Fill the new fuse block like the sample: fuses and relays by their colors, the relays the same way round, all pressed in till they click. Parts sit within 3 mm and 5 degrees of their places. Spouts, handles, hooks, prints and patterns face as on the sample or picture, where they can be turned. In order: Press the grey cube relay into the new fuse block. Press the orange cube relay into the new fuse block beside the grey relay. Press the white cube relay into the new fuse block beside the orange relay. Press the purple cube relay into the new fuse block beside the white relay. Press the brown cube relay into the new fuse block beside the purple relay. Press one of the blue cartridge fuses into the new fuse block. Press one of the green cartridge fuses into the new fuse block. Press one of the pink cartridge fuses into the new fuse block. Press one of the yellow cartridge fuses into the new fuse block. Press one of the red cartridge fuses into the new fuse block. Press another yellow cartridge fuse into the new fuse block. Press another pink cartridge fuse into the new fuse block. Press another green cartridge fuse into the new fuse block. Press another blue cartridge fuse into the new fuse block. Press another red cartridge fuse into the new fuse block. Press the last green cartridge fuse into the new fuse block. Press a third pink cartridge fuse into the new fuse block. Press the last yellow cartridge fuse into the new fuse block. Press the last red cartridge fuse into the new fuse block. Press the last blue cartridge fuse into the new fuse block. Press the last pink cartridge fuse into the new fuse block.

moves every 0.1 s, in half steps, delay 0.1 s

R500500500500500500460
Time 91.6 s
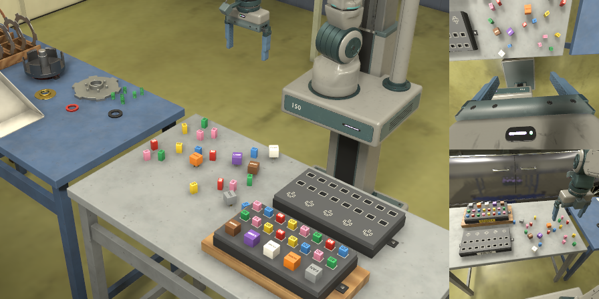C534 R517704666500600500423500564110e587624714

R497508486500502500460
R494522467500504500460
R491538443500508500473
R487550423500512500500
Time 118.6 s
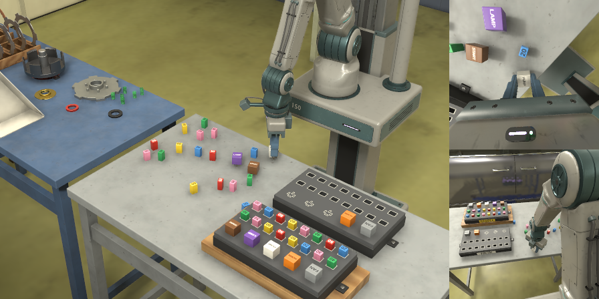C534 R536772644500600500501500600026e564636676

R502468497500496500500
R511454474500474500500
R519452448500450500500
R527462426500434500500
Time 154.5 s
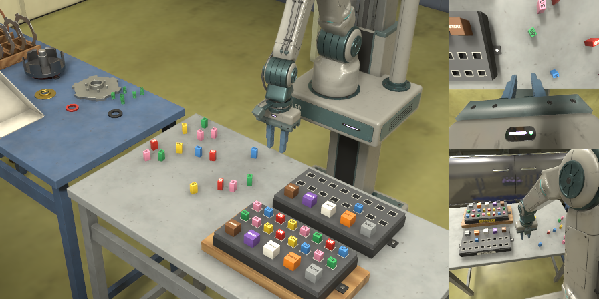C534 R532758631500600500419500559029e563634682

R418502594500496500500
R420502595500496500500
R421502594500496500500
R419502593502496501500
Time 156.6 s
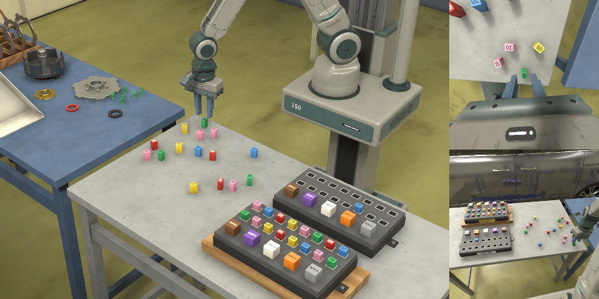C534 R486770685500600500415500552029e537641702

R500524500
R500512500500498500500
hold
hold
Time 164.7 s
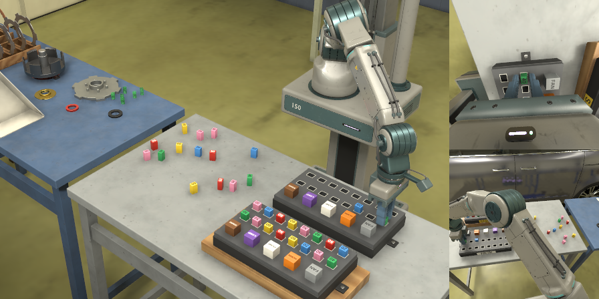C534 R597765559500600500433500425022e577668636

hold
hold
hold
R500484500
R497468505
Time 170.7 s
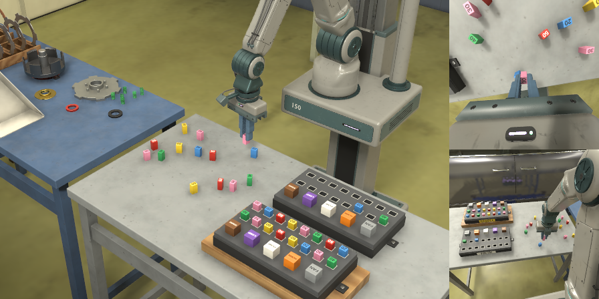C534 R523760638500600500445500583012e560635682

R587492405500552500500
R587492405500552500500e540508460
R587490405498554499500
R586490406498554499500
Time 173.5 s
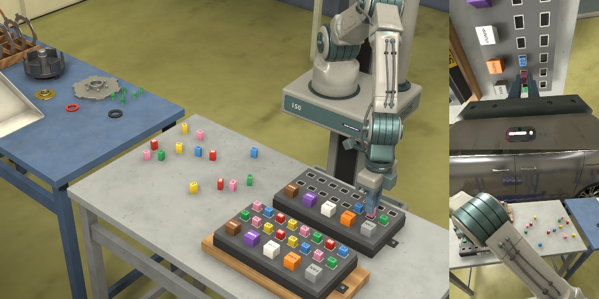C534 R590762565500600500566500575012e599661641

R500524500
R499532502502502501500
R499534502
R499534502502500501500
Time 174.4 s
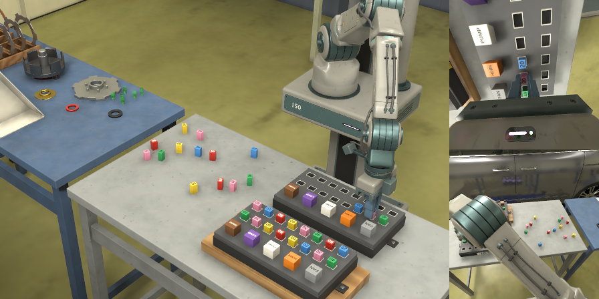C534 R590765564499600500567501574012e599662640

R499502502
R499498502
hold
R499496502
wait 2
R499496502500500500510
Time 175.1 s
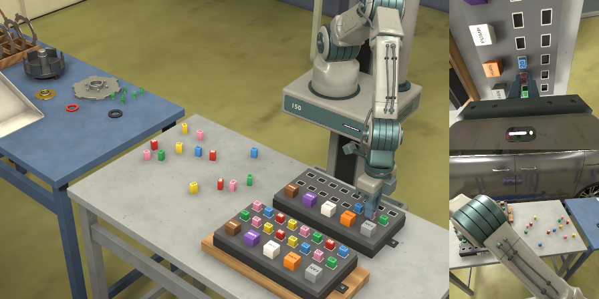C534 R590765564499600500567500574012e599662640

hold
hold
hold
hold
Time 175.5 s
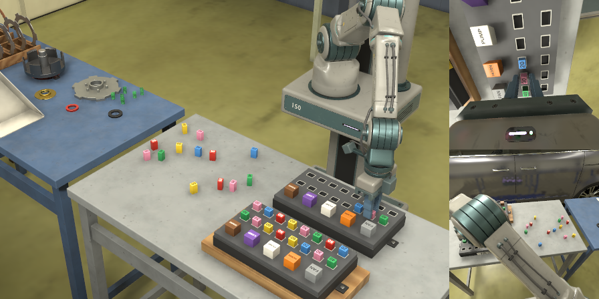C534 R590764565499600500567500574022e599662640

hold
R500484500
R497468505
R476458525500502500500
R450460548500506500507
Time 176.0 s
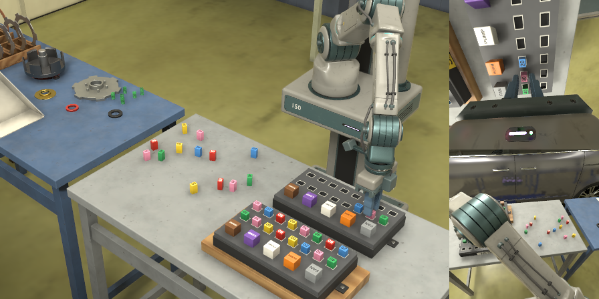C534 R588759567499600500567500574022e598658643

R425474570500510500500
R413492581500510500500
R409502586500512500500
R409504586500512500500
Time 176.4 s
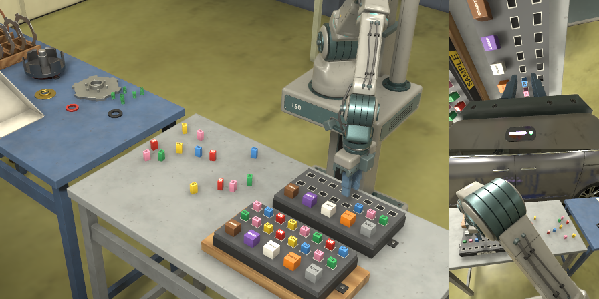C534 R573756580499600500572500570029e591648653

R409502586502512501500
R409502586502512501500
R409502586500512500500
R409502586500514500500
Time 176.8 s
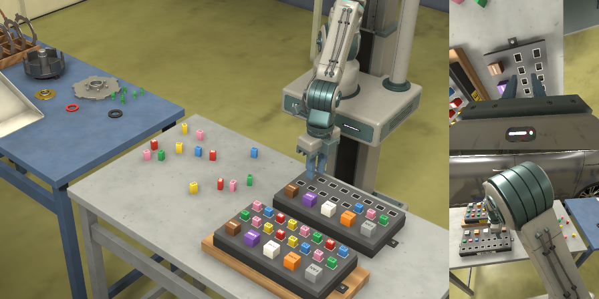C534 R554756599499600500578501563029e583641661

R408502585500514500500
R411504584503514499500
R409504586503514499500
R411502584500514500500
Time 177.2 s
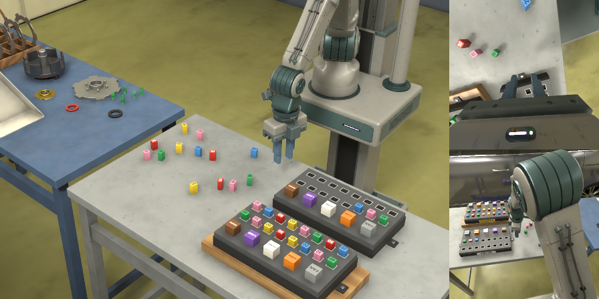C534 R535757617500600500584500554029e575638667

R411502584499514502500
R409502586500514500500
R409504586500512500500
R409502586500512500500
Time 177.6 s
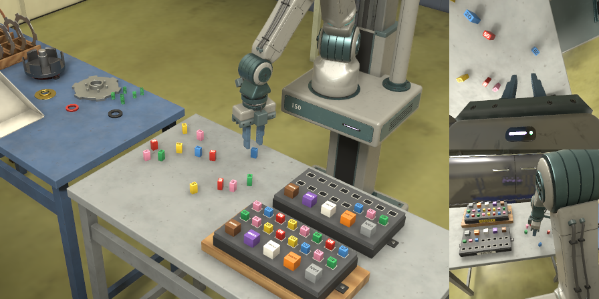C534 R515758635500600500589500546029e566638673

R409502586502514501500
R409502583502514501500
R411504584500512500500
R409504586500512500500
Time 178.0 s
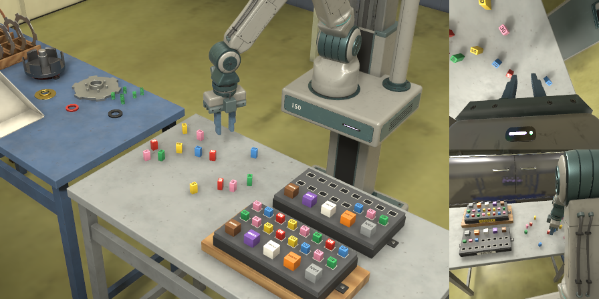C534 R496758654500600500593500537029e555640677

R409504586500512500500
R412504582500510500500
R424512572500508500500
R440522556502506501500
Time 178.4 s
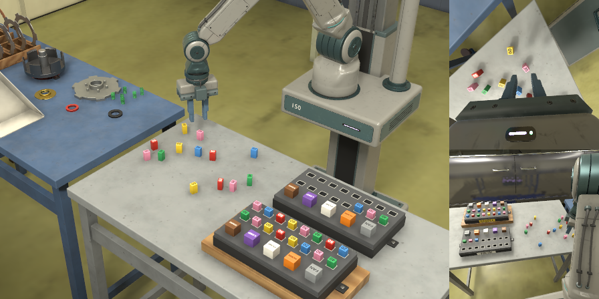C534 R477759672501600500596499529029e542644680

R464530531501504503500
R485532514
R497524505500502500500
R500512500
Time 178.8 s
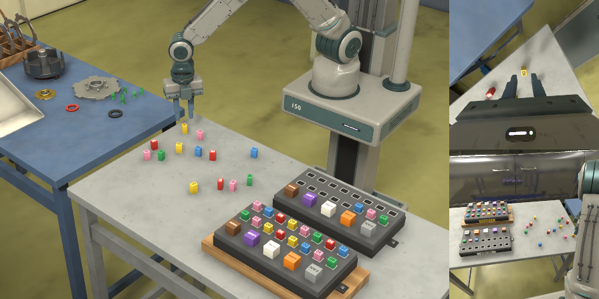C534 R471766678500600500596500527029e536648680

hold
hold
hold
R500516500e489504505
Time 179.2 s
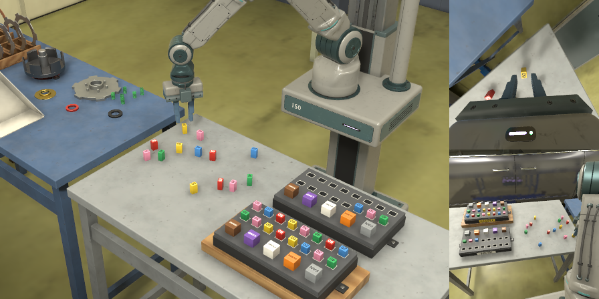C534 R471766678500600500596500526029e536649680

R500532500
R499534502
R500524500
hold
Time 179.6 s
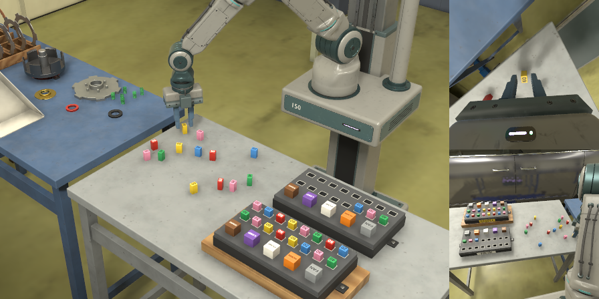C534 R471773678500600500596500526029e533651680

R500504500
hold
R500500500500500500471
hold
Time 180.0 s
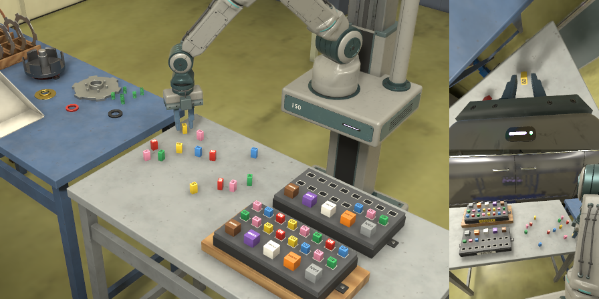C534 R471773678500600500596500526013e532652680

hold
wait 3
R500484500
R505466496
R521448480500496500500
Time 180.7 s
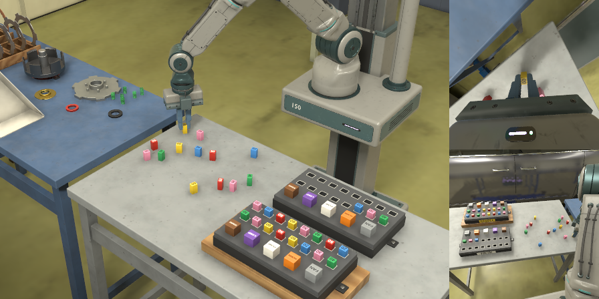C534 R471771678500600500596500526012e534650681

R542440461500492500500
R564450439500490500500
R581470425500488500500
R587486416500486500500
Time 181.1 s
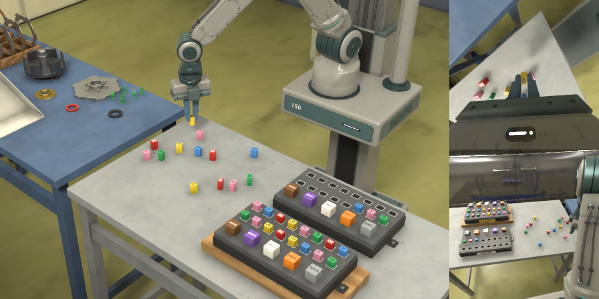C534 R483760666500600500594500533012e548642679

R588492415500486500500
R589494416501486498500
R589494416501486498500
R589494416500486500500
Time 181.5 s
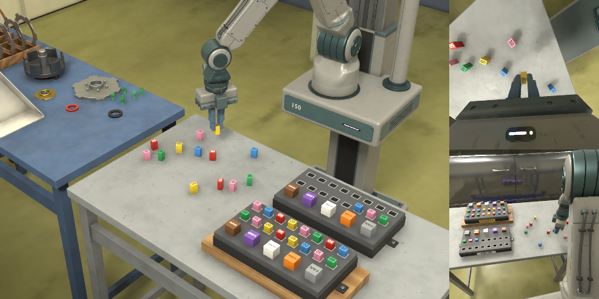C534 R502758648500600501590500543012e560638675

R588494415498486499500
R588494418498486499500
R588494418500486500500
R589494416500484500500
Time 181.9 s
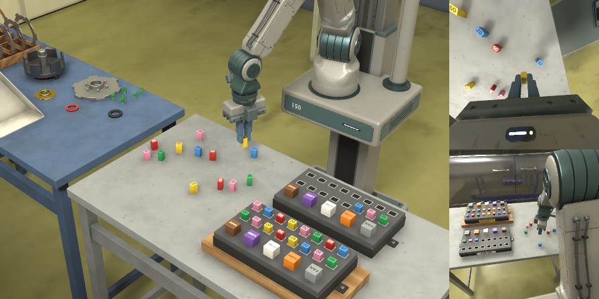C534 R519757632500600500586500551012e570637671

R588494415500484500500
R588494415498486499500
R589494416498486499500
R587494416500486500500
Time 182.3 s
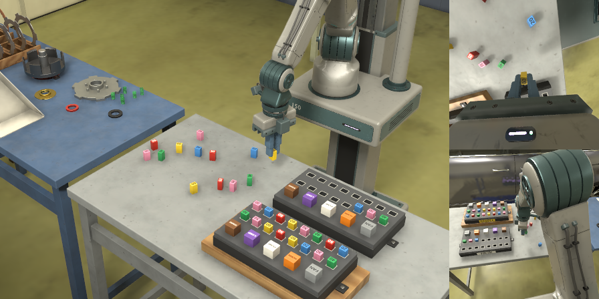C534 R540755611500600500579500561012e578639666

R587494416500486500500
R588494415500486500500
R588494415498486499500
R589496416498488499500
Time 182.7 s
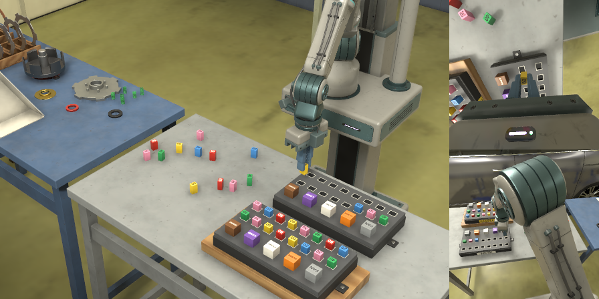C534 R559754593500600500572500569012e586643659

R587496419500488500500
R575506430500490500500
R559516443498492499500
R534526465
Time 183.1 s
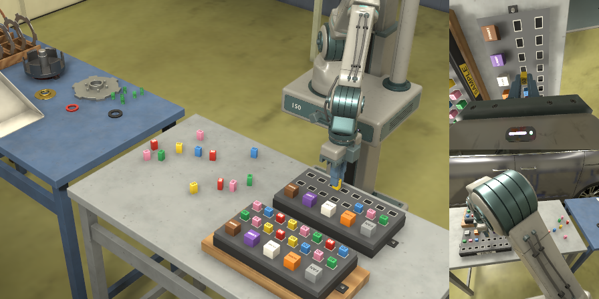C534 R574755579500600500568500574012e592650651

R515530486500498500500
R502524497
hold
R499502502
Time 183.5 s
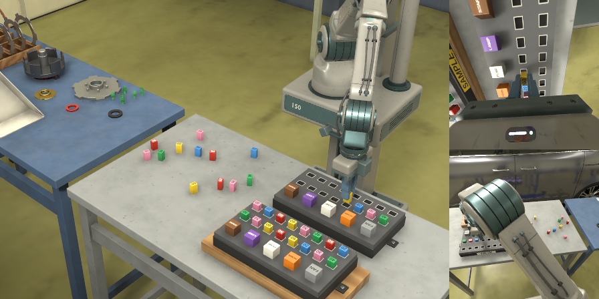C534 R577760576500600500567500575012e593653648

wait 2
R500500500
hold
R500506500
R499510502
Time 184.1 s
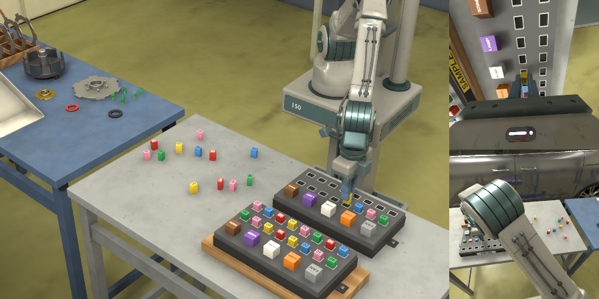C534 R577760576500600500567500575012e593653647

R499514502
R500516500
R500526500
R499534502
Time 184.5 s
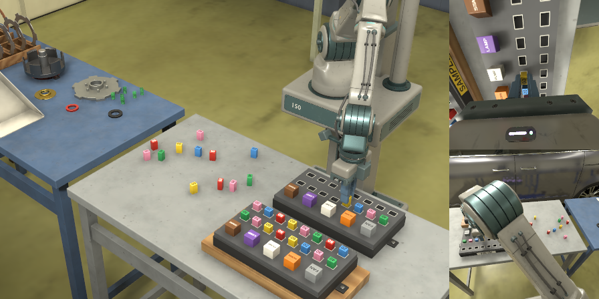C534 R577763576500600500567500575012e593654646

R499534502
R500536500
hold
hold
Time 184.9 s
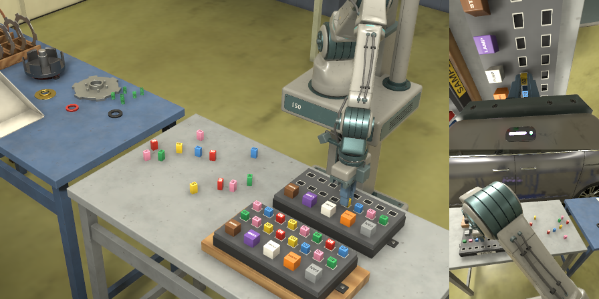C534 R577765576500600500567501575012e593655645

hold
R499518502
R499510502
R499504502
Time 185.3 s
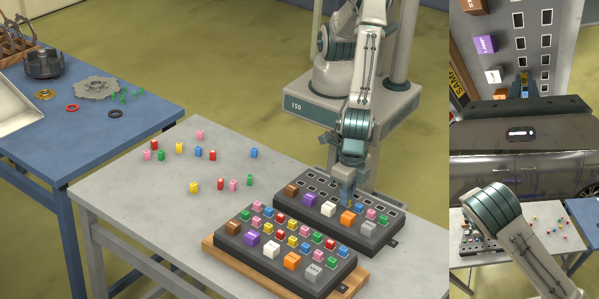C534 R577765576500600500567500575012e593655646

R500498500
hold
hold
R500498500500498500510
hold
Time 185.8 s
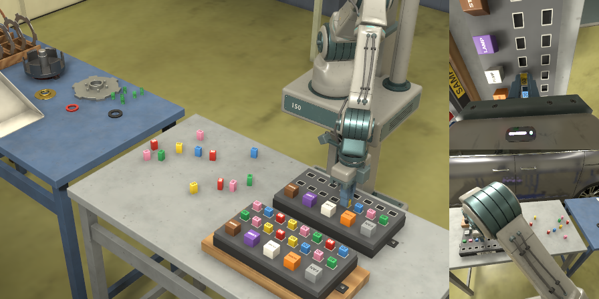C534 R577765576500600500566500575015e593655646

R499498502500500500500
hold
hold
hold
R500484500
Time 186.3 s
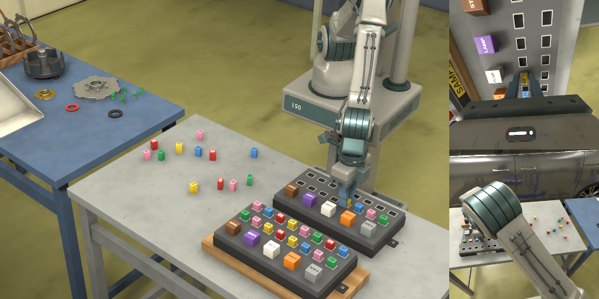C534 R577765576500600500566500575022e593654646

R495466504500498500500
R470456518500492500500
R441460537500484500507
R415476553500478500500
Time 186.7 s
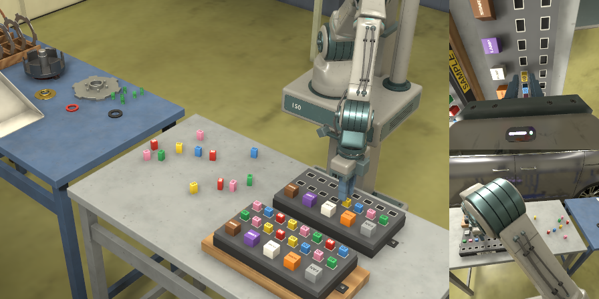C534 R573758579500600500563500578024e590649651

R401492563500474500500
R394502566500470500500
R394504566500468500500
R394502566500468500500
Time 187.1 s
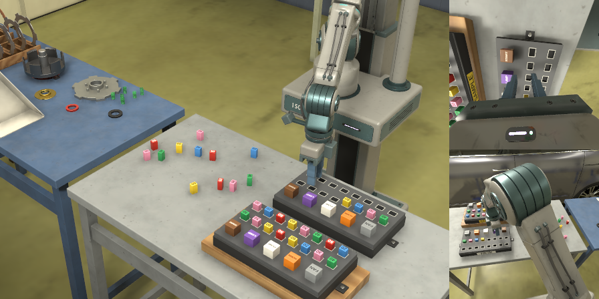C534 R552756592500600499546500589029e578644658

R396502567500468500500
R394502566500468500500
R395504564502466501500
R395504564502464501500
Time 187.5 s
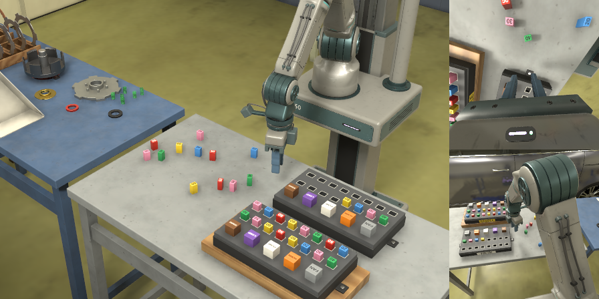C534 R529757606500600499524500597029e566643664

R396504567500466500500
R394502566500466500500
R394502566500464500500
R394504566499464502500
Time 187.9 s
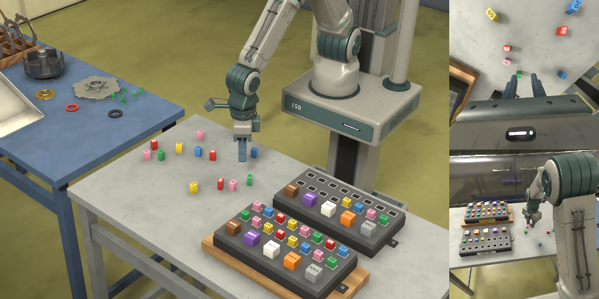C534 R507757620500600500498500600029e553644670

R394504566499466502500
R395502564502468501500
R395502564502468501500
R395502564500468500500e435526538
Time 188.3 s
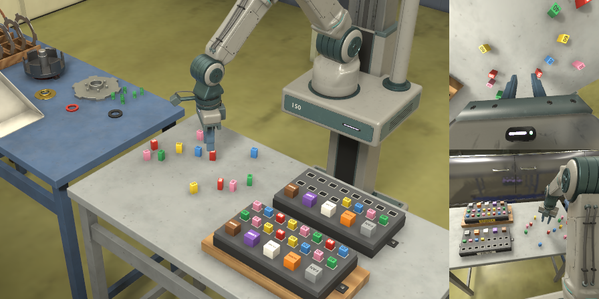C534 R484758634500600500473500596029e540648676

R394504566499468502500
R394504566499470502500
R398504563500472500500
R411514555500476500500
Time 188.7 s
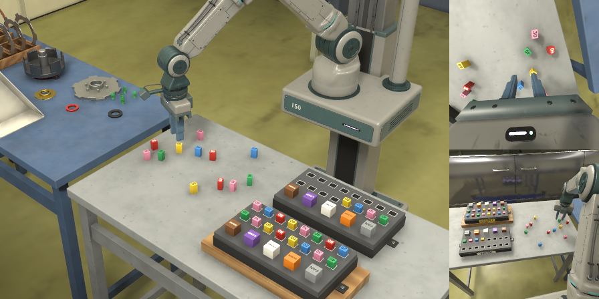C534 R462759648500600500452500588029e526655684

R429524543499482502500
R460530523501490503500
R483530510502496501500
R496522502500498500500
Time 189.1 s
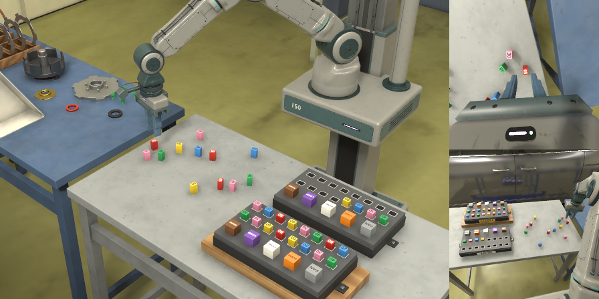C534 R449764656500600500442500582029e519662686

R499512502
hold
hold
hold
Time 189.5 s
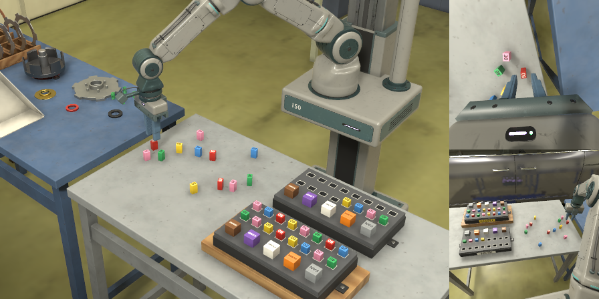C534 R449766656500600500442500581029e518663687

hold
R501516498
R501530498
R503534499
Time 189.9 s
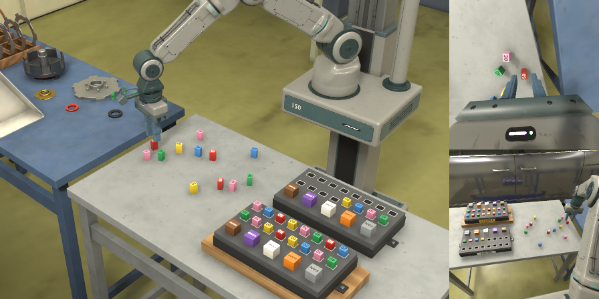C534 R449770656500600500442500581029e518664686

R502524501
R500512500
R500504500
hold
